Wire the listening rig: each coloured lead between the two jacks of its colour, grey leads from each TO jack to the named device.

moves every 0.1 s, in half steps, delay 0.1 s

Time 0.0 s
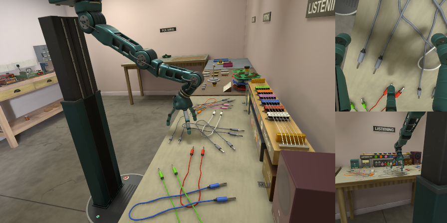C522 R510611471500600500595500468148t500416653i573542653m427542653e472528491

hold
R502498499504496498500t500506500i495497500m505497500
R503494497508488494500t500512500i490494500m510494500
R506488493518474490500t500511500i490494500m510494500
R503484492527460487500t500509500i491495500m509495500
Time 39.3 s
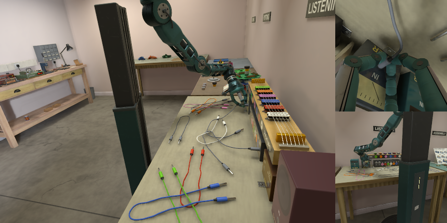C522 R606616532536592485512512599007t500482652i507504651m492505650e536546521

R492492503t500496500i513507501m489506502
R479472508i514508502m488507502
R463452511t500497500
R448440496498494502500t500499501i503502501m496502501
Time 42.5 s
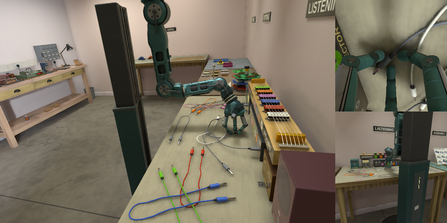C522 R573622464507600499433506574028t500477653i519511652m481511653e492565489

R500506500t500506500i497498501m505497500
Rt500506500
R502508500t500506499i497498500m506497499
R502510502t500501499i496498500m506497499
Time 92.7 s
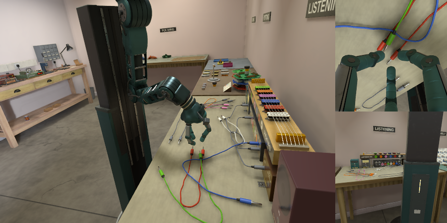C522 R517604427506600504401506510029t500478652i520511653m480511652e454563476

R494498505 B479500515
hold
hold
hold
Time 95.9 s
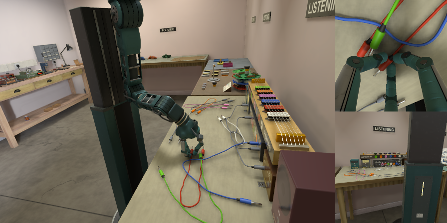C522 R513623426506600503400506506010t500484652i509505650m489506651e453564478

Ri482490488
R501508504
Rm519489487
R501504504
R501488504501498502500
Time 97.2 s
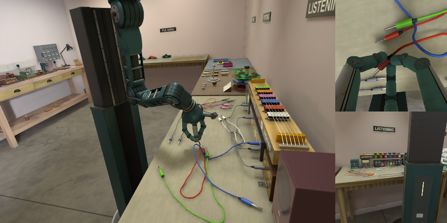C522 R522610433506600502423506437006t500483653i506503649m492505650e460565468

R531500529493420498500
R533498530489422493500
R534498532484424490500
R534498534474428485500
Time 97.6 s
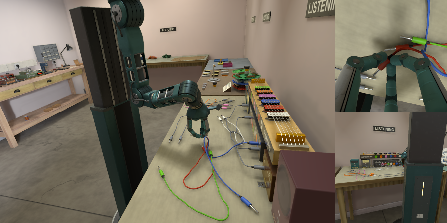C522 R528609440510599498468501405006t500483653i506503649m492505650e465565463

R534500534469430481500
R531500534467430478500
R530498533468430477500
R530498530468430480500
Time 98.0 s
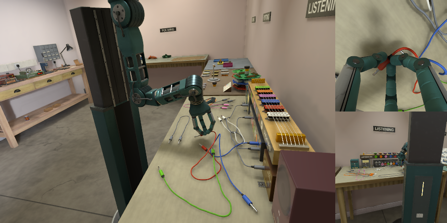C522 R535609446528595485516480403006t500483653i506503649m492505650e463565465

R527498527468430483500
R526500525467430486500
R526500525467428486500
R528500524469428487500
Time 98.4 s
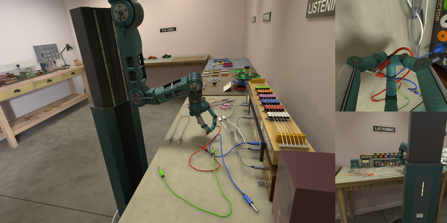C522 R542609452547586483556455430006t500483653i506503649m492505650e462565465

R525498524470426491500
R523498522468426496500
R525498521467426498500
R527500520469428500500
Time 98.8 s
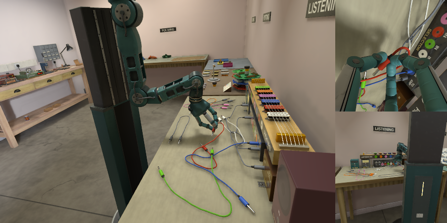C522 R547609456558581492578442478006t500483653i506503649m492505650e463565465

R525498521468428503500
R525498521468426506500
R525498521468426511500
R528498521467428514500
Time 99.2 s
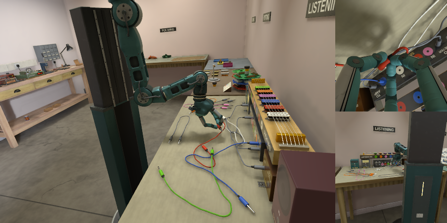C522 R552608461556583504578446533006t500483653i506503649m492505650e469565465

R529498523467430517500
R529498525468430521500
R529498525468432527500
R533496527468434534500
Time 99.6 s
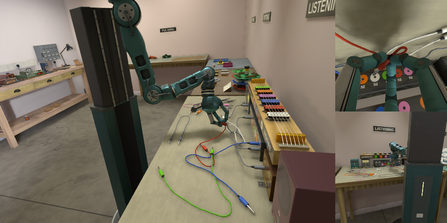C522 R558608466540592508556470577006t500483653i506503649m492505650e480564467

R537498529469438538500
R551508528473442540500
R563518526477448538500
R558524514486462524500
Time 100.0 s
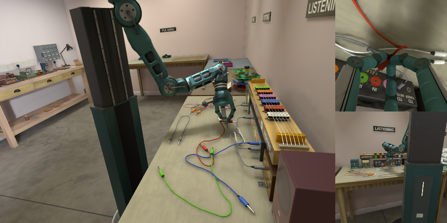C522 R567610471511599500523498597006t500483653i506503649m492505650e500556474

R544526503495476509500
R522520495
hold
R499500498500500497500
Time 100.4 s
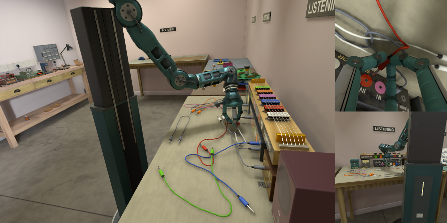C522 R573614471507600498512501599006t500483653i506503649m492505650e507552475

hold
hold
R522504495
R541506487500502500500
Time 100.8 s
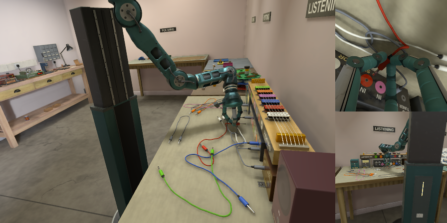C522 R574614471507600498512501599006t500483653i506503649m492505650e508552475

R547504485
R538502487
R532500492
R526498494499500498500
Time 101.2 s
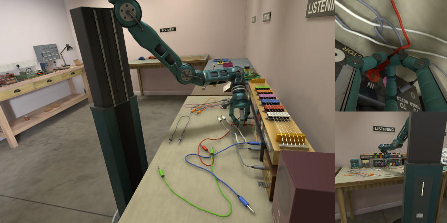C522 R582614468507600498513501599006t500483653i506504649m492505650e517545475

R515498496
R507498496500500497500
hold
hold
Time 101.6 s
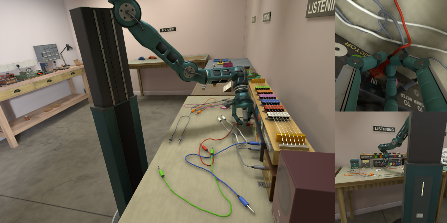C522 R584614468508600498513501599006t500483653i506503649m492505650e518544475

R500500500t500523488
Rt500517491i491495493m512493492
R498502501499500498500t500506496i502501500m501500499
R498502501497500497500t500499499i510506504m492504503
R498500501495498491500t500498499i512507504m491505503
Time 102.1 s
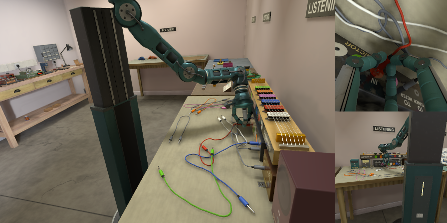C522 R584614468509600497513502599010t500481653i508505649m490506650e517545475

R496500501492498484500i512507505m490506503
R494504502488498473500i508505502m495503501
R495506504486498467500i502501500m499501500
R494508502485498466500i499499499
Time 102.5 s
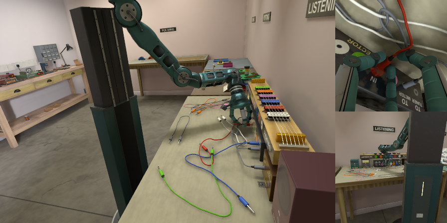C522 R584615468526596490512507599026t500480652i520511653m482511653e508552476

R495506504484498469500
R498504501491498479500i498499500
R500502500
hold
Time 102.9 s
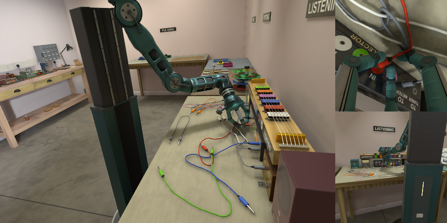C522 R584615468540590484512512598024t500480652i517510652m482510653e500556476

hold
R503500500501504504500t500504500i495497500m505497500
R504498502501506507500
Rt500502500
